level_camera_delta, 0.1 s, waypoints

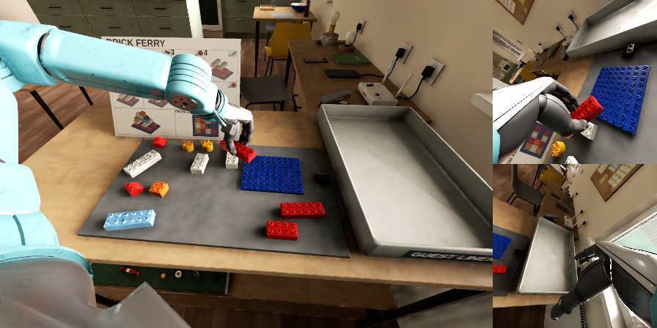R 284 76 132, 0 100 0, 56 0 83, 96, tips 15 -12 123, 21 106 124, 4 106 125. L -19 336 397, 0 100 1, -61 0 -79, 26, tips 15 -25 124, 21 -65 125, 4 -66 125. Base. Camera 425, 0 71 70, 100 0 0

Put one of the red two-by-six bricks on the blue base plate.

R500500500500500500500 L559511505501451499485t502477492i499516495m500508497 B500500500
